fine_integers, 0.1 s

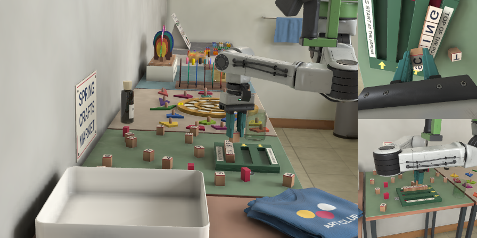R 632 160 81, 0 1 -100, 92 38 0, 24. Base. Camera 769 1767 508, 2 -97 -24, -100 -3 3
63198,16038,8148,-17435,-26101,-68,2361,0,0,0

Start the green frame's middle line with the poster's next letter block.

60344,12626,7582,-21299,-23097,53,0,2,-3,-4
